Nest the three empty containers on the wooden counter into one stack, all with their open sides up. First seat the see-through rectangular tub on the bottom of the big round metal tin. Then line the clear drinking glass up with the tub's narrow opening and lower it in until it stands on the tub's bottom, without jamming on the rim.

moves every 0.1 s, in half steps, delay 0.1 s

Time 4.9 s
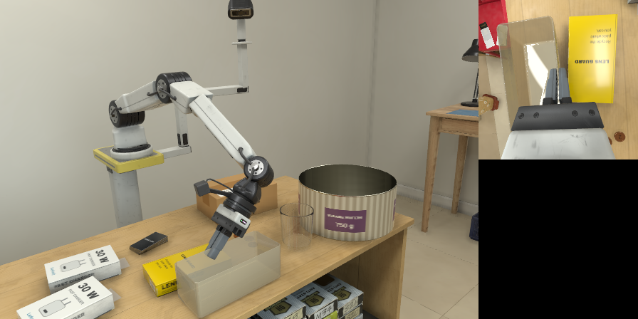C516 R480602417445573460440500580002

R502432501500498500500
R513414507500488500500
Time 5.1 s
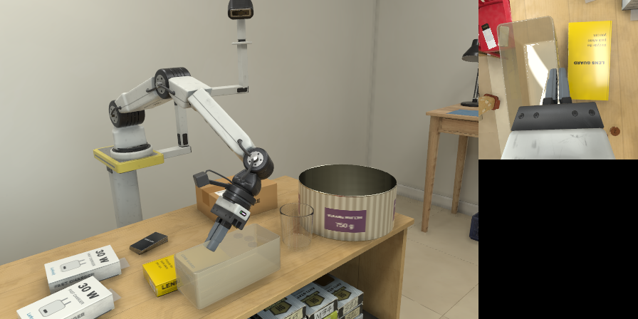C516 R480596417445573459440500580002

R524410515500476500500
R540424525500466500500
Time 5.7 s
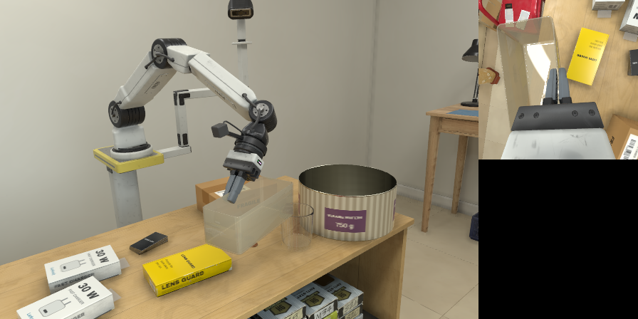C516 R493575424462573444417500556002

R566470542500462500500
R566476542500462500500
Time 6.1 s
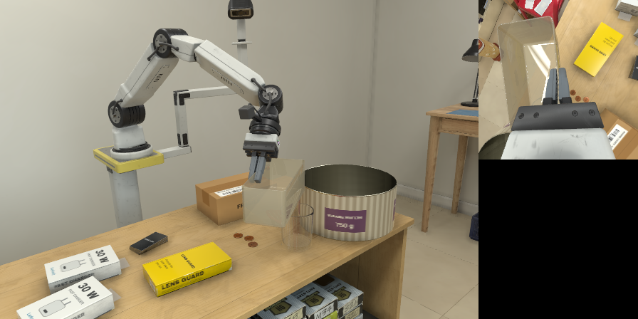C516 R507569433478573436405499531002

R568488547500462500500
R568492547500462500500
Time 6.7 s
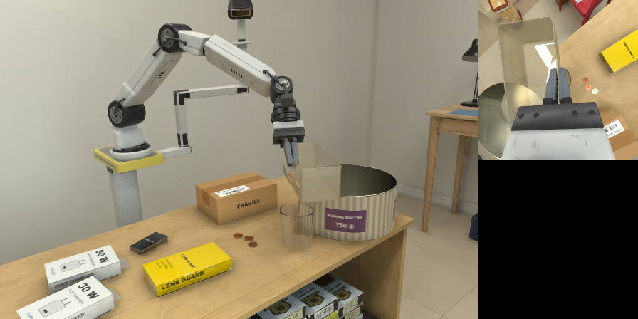C516 R529566448507574433401500489002

R570498550500462500500
R570500550500462500500
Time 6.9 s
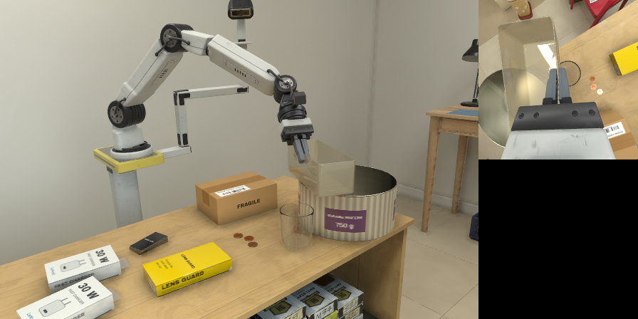C516 R536566454516574434403499475002

R570502550500462500500
R569504552501462498500
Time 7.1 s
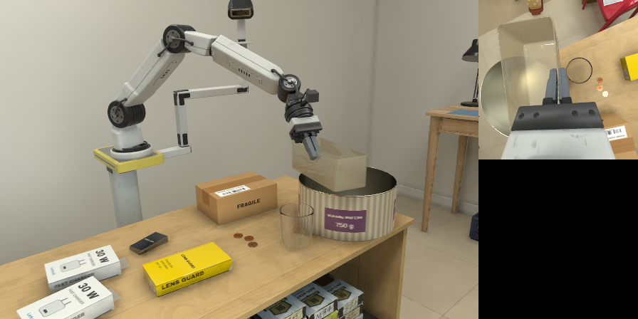C516 R544566459525574437407499462002

R569502552501464498500
R564504548500472500500
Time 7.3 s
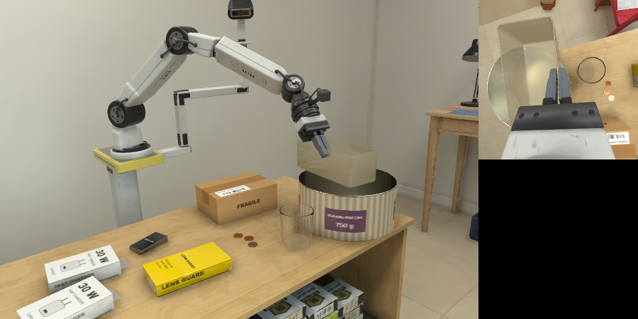C516 R551566464534573441414500450002

R556508541500482500500
R540510531
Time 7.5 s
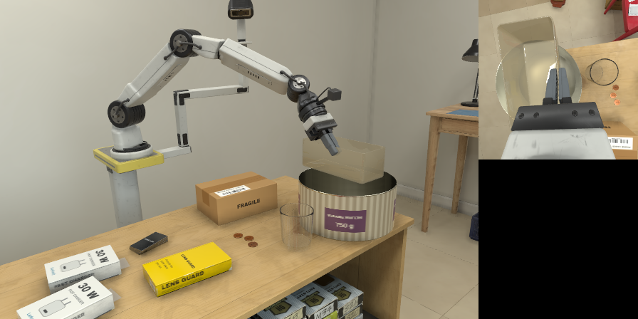C516 R558567469539574445419499442002

R523508519500496500500
R512506508
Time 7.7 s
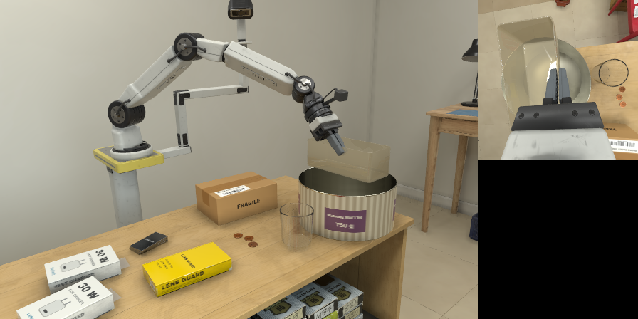C516 R562568472540573446420500440002

R505506504
hold
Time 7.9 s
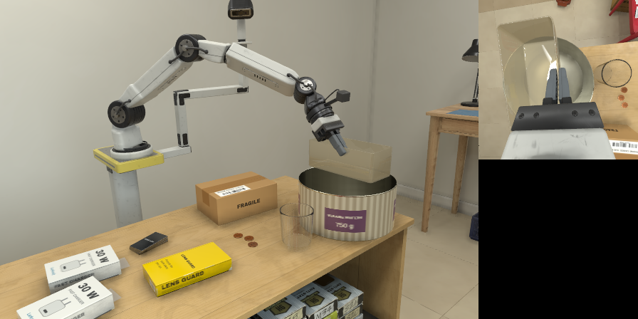C516 R563569473541574446420499439002

hold
hold
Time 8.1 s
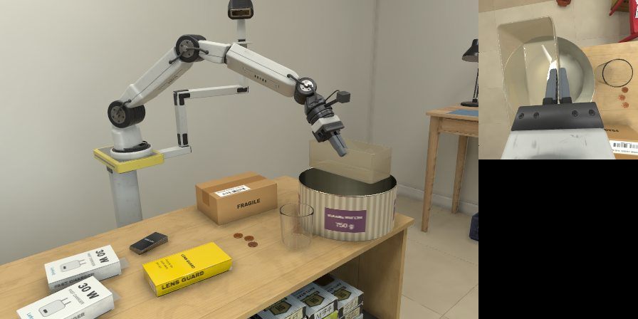C516 R563569473541573446420499439002

R498508499
R498520499
R498542499
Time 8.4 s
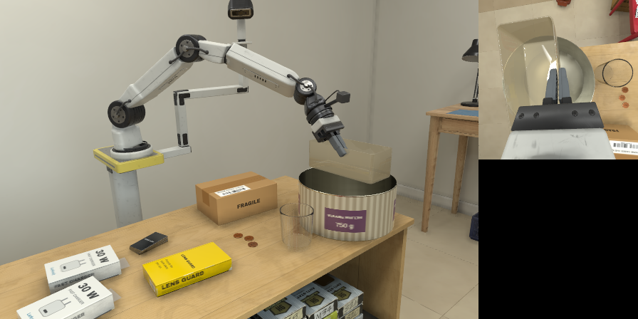C516 R563569473541573446420499439002

R498558499
R498572499
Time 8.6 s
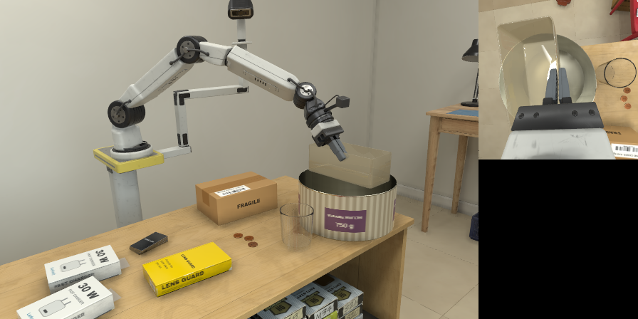C516 R563573473541573446420499439002

R500578500
R500582500
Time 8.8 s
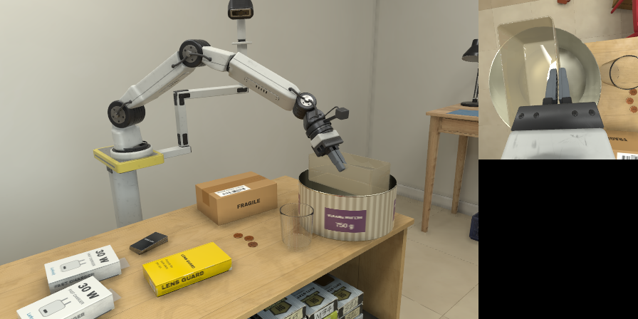C516 R562581472541573446420499439002

R499578502
R499562502
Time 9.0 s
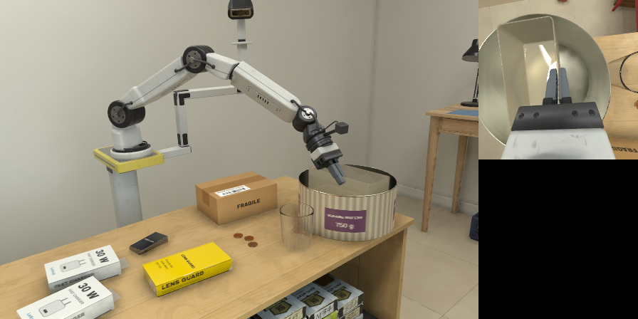C516 R562590472541573446420499440002

R500546500
R500532500
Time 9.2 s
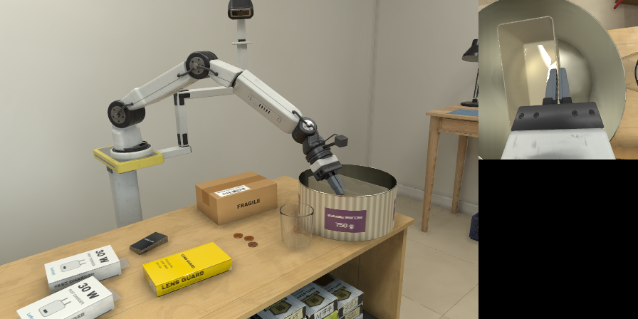C516 R562597473541574446420499440002

R500522500
R500512500
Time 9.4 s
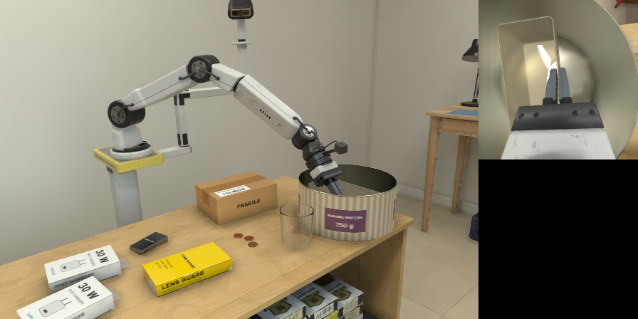C516 R562601473541574446420499439002

R500506500
hold
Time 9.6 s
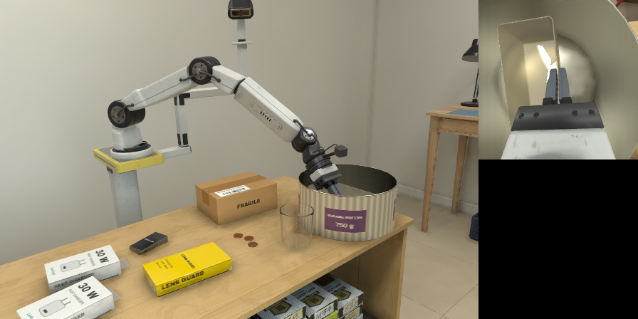C516 R562602473541573446420499439002

hold
R500502500500500500524
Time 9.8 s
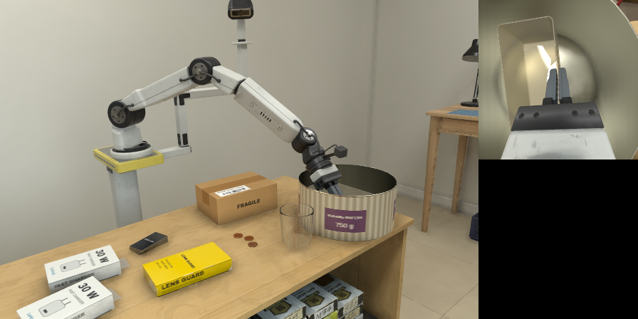C516 R562602473541573446420500439002

hold
hold
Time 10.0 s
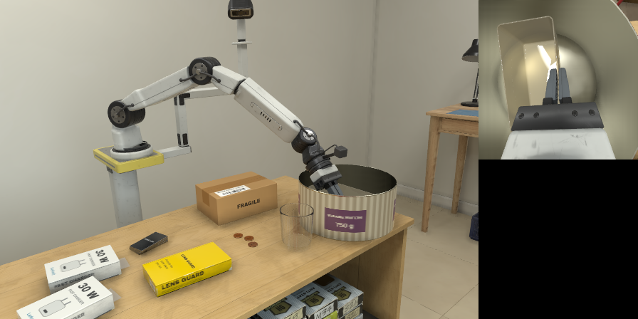C516 R562602473541573446420500439011

hold
R500498500
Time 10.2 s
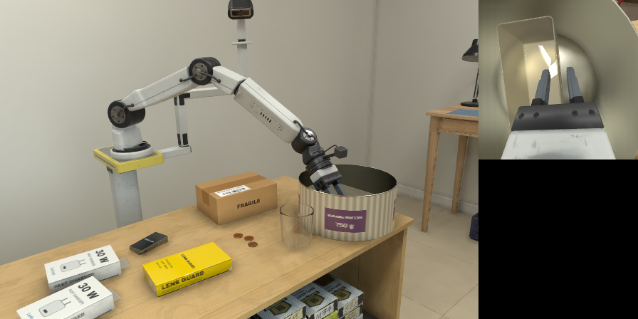C516 R562603473541573446420500439026

R500488500
R498474499
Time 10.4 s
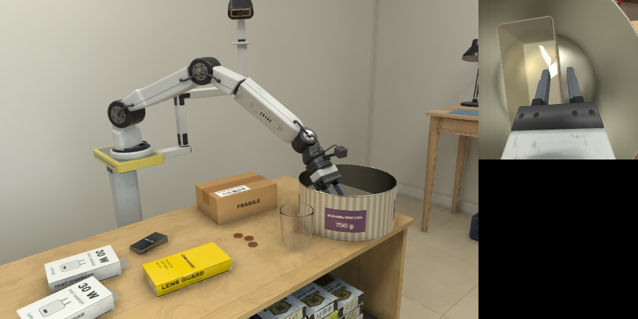C516 R562602473541573446420500439026

R496452499
R493436495498498499500
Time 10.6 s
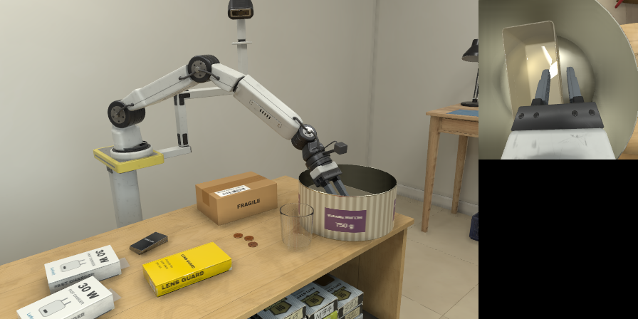C516 R562599473541573446420500439026

R481438487494486498500
R467452480491472497500
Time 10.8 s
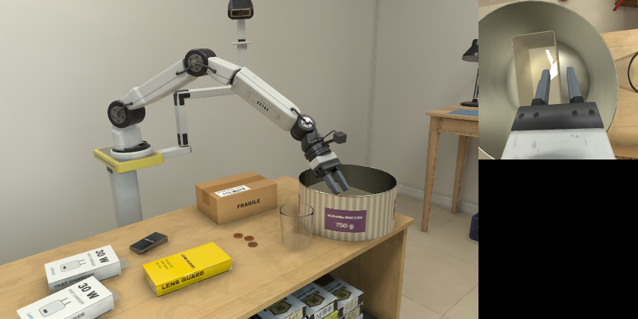C516 R561592472542573446421499438026

R459464477491466497500
R459472479492464497500
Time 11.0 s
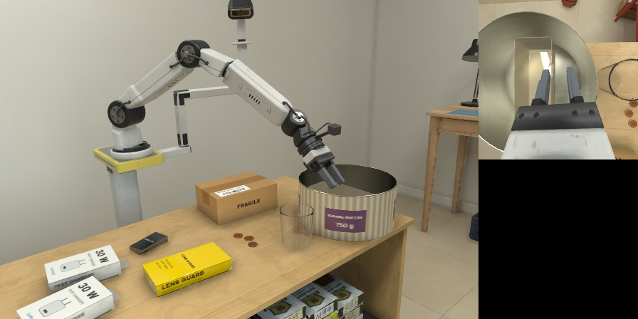C516 R557587469549570448429498429026

R459476479497462497500
R457482479499462497500
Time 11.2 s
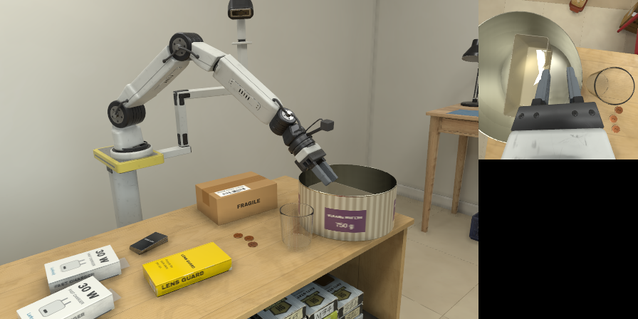C516 R553584467557568454439496421026

R453490477498464499500
R452498479499464502500
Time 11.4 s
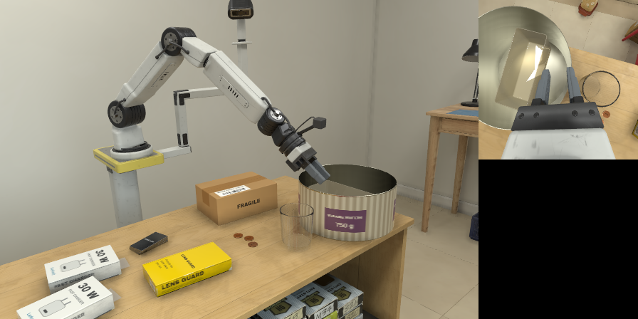C516 R548582465563567462451497413026

R452506479503464503500
R453516482506464506500
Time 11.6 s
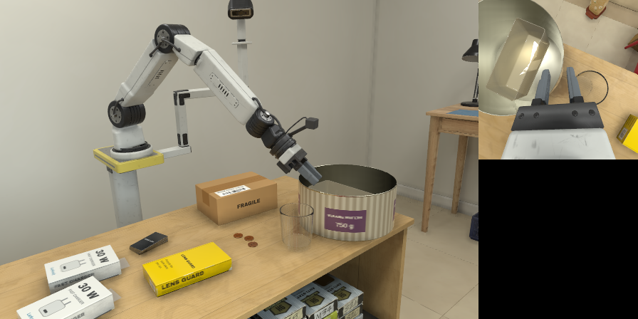C516 R543582463567568470463496407026

R461524484506470506500
R469528487506476508500
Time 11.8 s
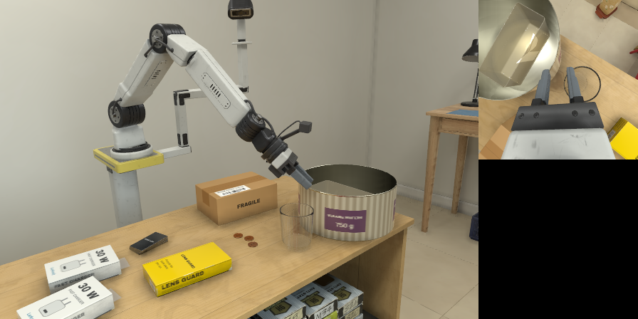C516 R538584461569570481475498403026

R479526493504486506500
R491524497503494503500
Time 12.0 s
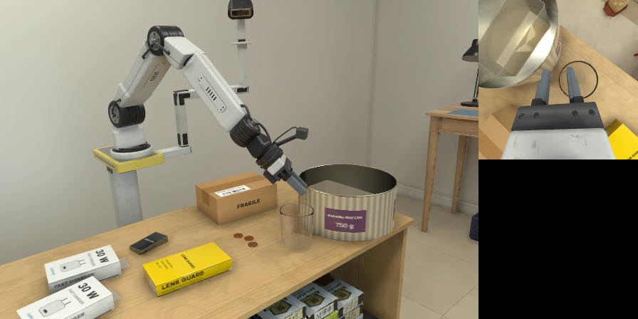C516 R535587460568572487483499401026

R496518499
R500510500
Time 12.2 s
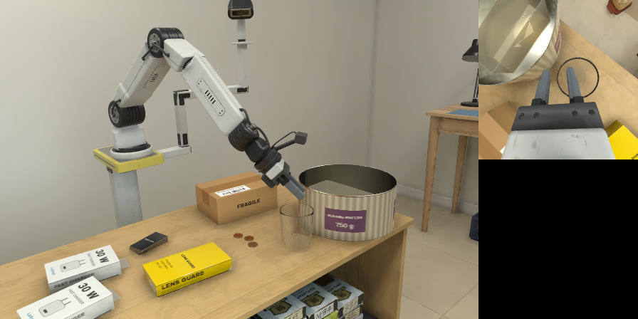C516 R534590460567573489484500401026

R500504500
hold
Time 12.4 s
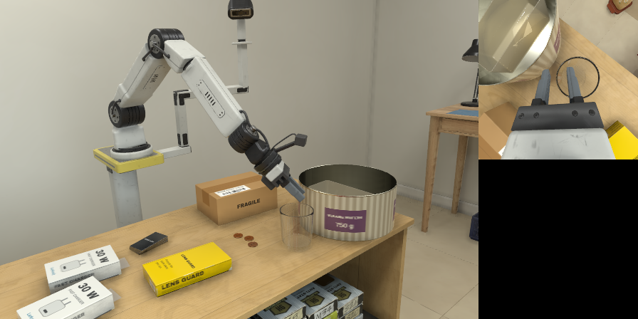C516 R534590460567573489484500401026

hold
R500510500
R500520500
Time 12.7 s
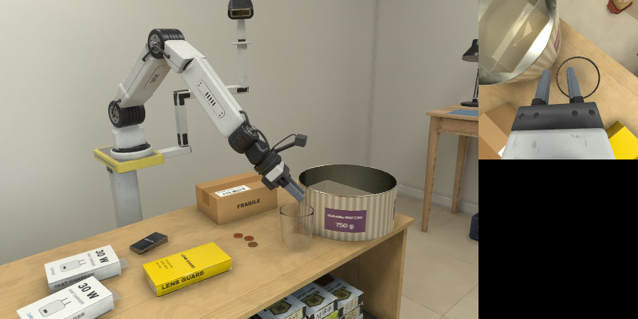C516 R534590460567573489484500401026

R498534499
R498542499
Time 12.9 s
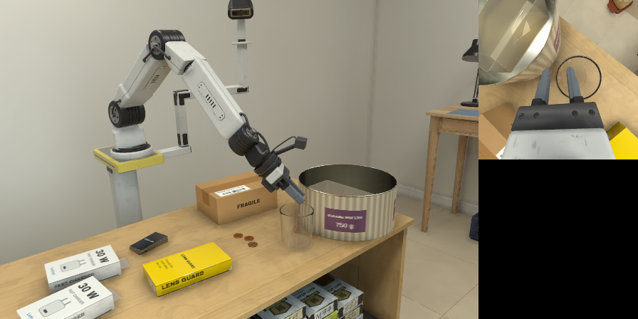C516 R534592460567573489484500401026

R500538500
R500528500
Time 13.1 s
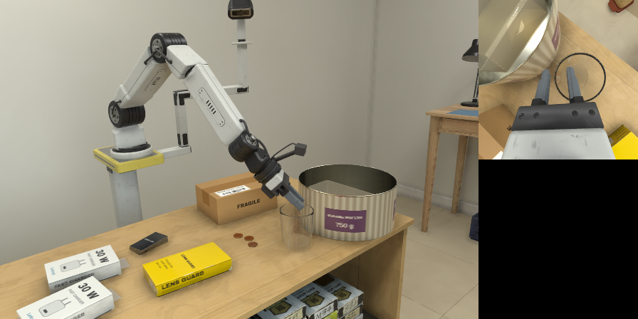C516 R534597460567573489484500401026

R500516500
R500508500
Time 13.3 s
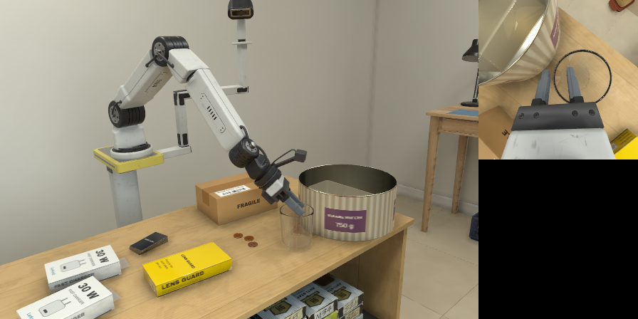C516 R534600460567573489484500401026

hold
R500502500
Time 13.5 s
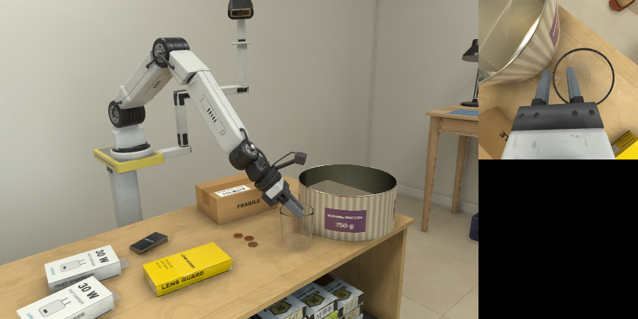C516 R534601460567573489484500401026

hold
hold
R500500500500500500474
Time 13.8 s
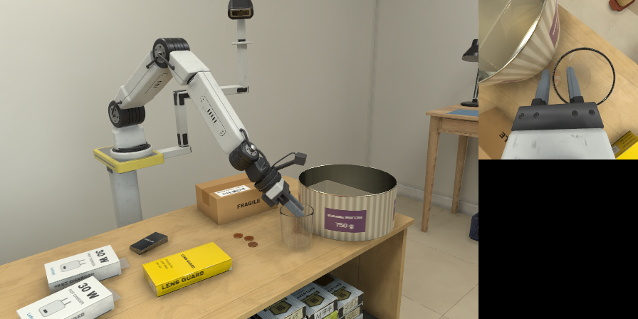C516 R534601460567573489484500401026

hold
hold
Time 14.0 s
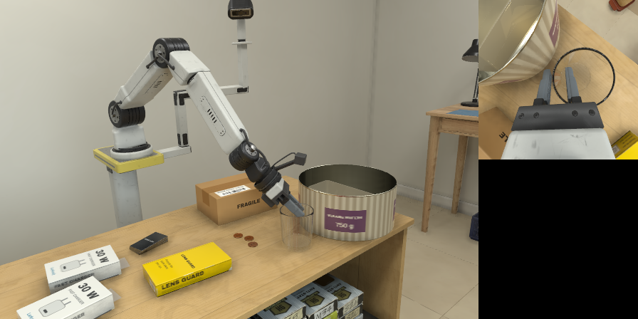C516 R534601460568573489484500401011

hold
R500500500
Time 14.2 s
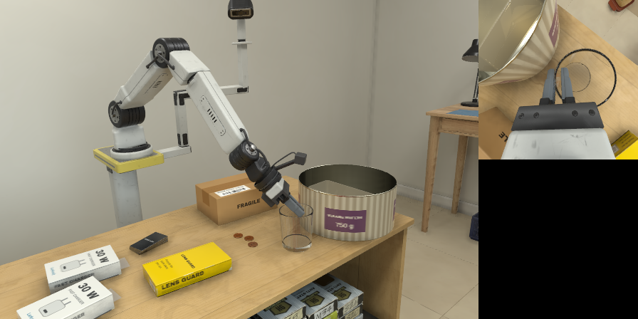C516 R534601459567573489484499401009

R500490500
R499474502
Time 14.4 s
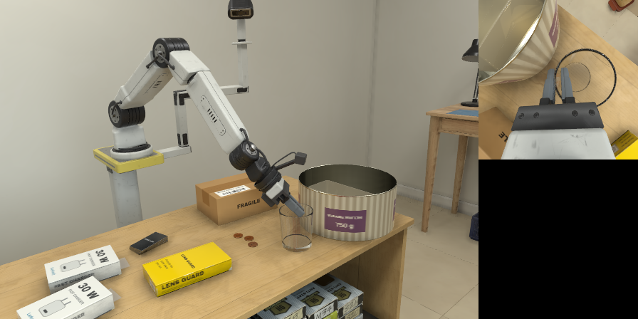C516 R534601459567573489484499401009

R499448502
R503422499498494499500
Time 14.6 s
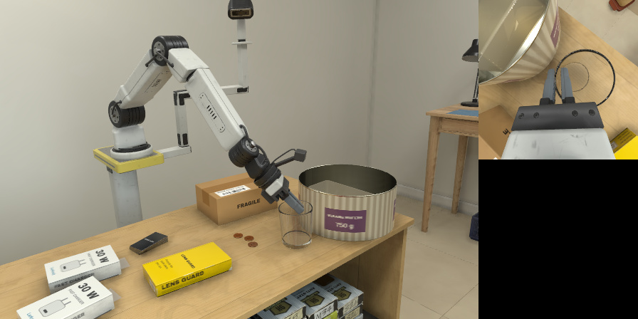C516 R534598460567573489484500401009

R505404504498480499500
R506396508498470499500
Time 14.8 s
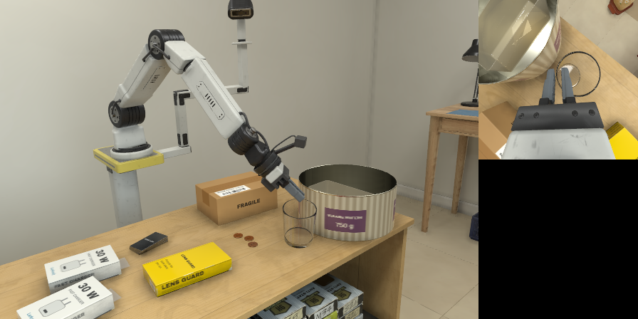C516 R534589460568573491487499401010

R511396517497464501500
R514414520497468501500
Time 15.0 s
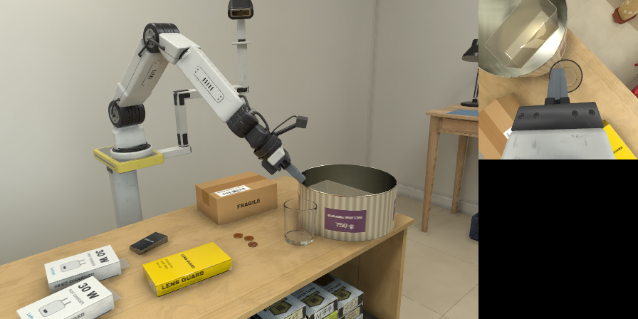C516 R535577461569573498499498400000

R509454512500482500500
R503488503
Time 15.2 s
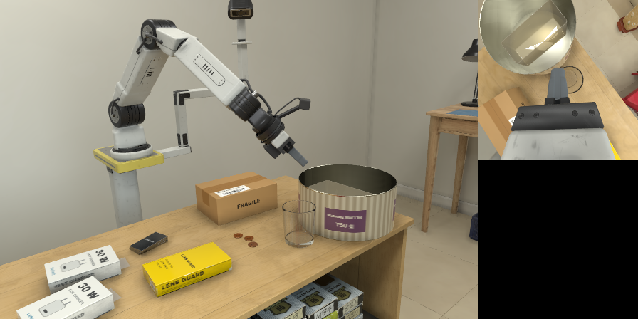C516 R537569463568573505510497401000

hold
R500500500500500500526
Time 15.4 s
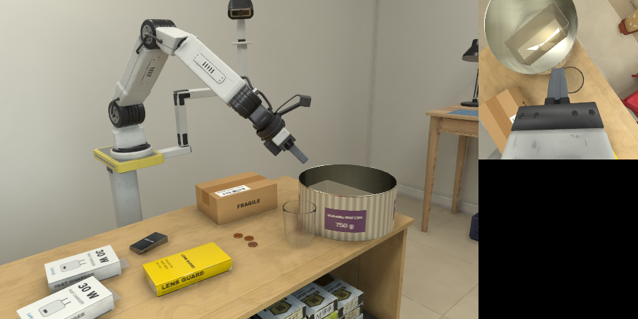C516 R537569463568573506511498401000

R497506501500498500500
R497518501500496500500
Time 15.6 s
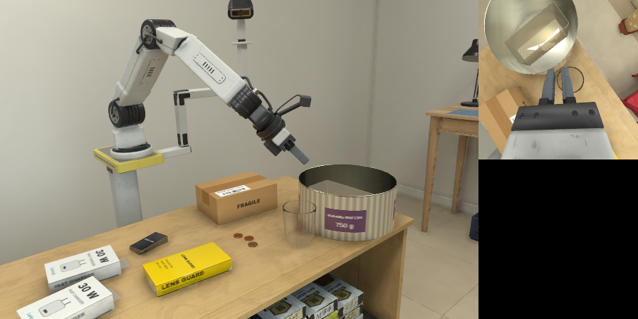C516 R537569463568573506511498401021

R492538504502492501500
R487558506502486501500
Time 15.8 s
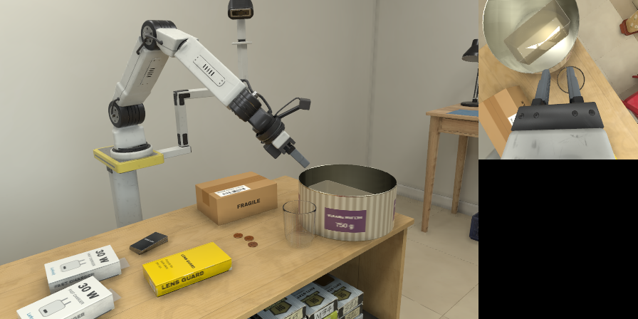C516 R536571463568573507513498401026

R487568506502484501500
R489566507502484501500
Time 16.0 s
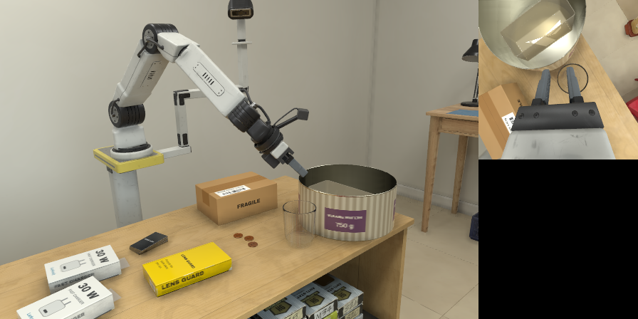C516 R535578464567573512519499402026

R492560506502486501500
R492556504501488498500
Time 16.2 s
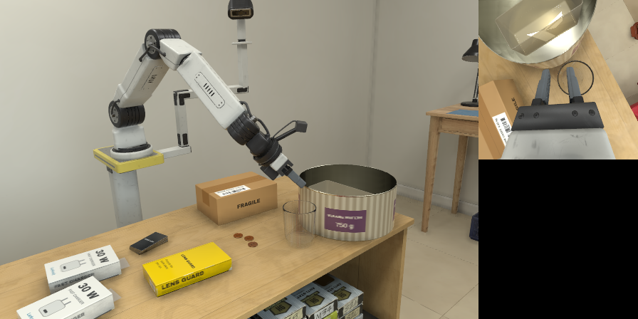C516 R534585465566573516524500403026

R495554502500492500500
R497554501
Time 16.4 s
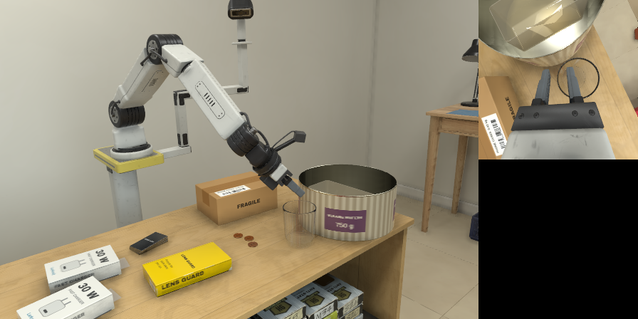C516 R533591465566573519528500404026

R500548500
R500536500
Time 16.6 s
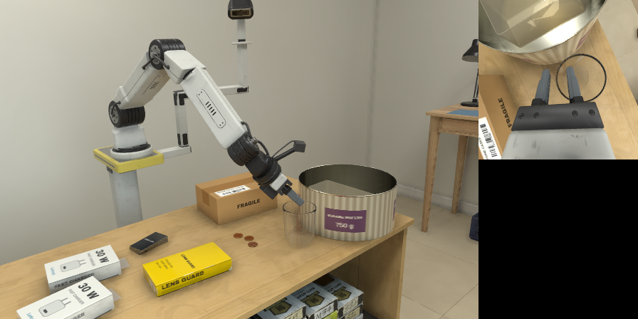C516 R533596465565573520529500404026

R500524500
R500514500
